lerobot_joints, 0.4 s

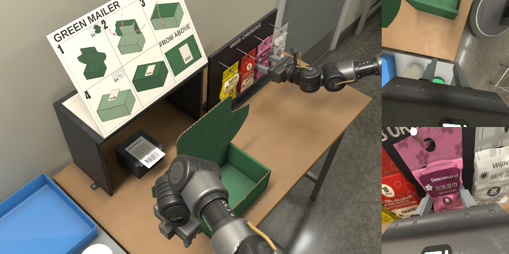R joints 80 62 -108 90 16 -41 -86, 727 -515 132, 96 -22 -20, -22 -97 0, 60. L joints 124 25 -127 79 -73 37 -142, 597 278 220, -2 -6 -100, -98 22 0, 40. Torso joints 634. Base. Camera 337 665 1190, 33 -55 -76, -86 -51 0
{"right_j1.pos": 80.3, "right_j2.pos": 62.3, "right_j3.pos": -108.5, "right_j4.pos": 90.2, "right_j5.pos": 16.1, "right_j6.pos": -40.5, "right_j7.pos": -86.4, "right_grip.pos": 54, "left_j1.pos": 124.2, "left_j2.pos": 24.7, "left_j3.pos": -127.1, "left_j4.pos": 79.2, "left_j5.pos": -72.7, "left_j6.pos": 37.2, "left_j7.pos": -142.3, "left_grip.pos": 37, "t1.pos": 634.4, "forward.pos": 0.0, "left.pos": 0.0, "turn_left.pos": 0.0}

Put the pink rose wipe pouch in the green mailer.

{"right_j1.pos": 80.4, "right_j2.pos": 62.3, "right_j3.pos": -108.5, "right_j4.pos": 90.3, "right_j5.pos": 16.2, "right_j6.pos": -40.6, "right_j7.pos": -86.4, "right_grip.pos": 53, "left_j1.pos": 124.2, "left_j2.pos": 24.7, "left_j3.pos": -127.1, "left_j4.pos": 79.2, "left_j5.pos": -72.7, "left_j6.pos": 37.2, "left_j7.pos": -142.3, "left_grip.pos": 37, "t1.pos": 634.4, "forward.pos": -0.2, "left.pos": 0.0, "turn_left.pos": 0.0}
